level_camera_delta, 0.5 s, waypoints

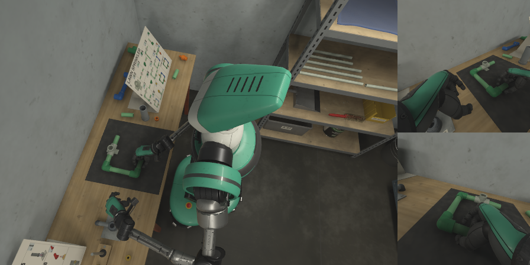R -239 1282 400, -26 86 -43, -96 -17 23, 18, tips 15 23 125, 16 68 126, 7 44 66, -10 42 59, -22 41 53. L -274 1155 205, 14 87 48, 91 8 -41, 23, tips 15 -20 124, 15 -74 125, 7 -43 74, -10 -40 66, -21 -39 59. Base. Camera 1305, 6 90 42, 100 -7 0

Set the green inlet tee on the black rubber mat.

R503492506500500500506t500498500i500506500m499500507r500498505l501498506 L500491500500500500501t500500500i500500500m500500500r500500500l501500500 B500500500
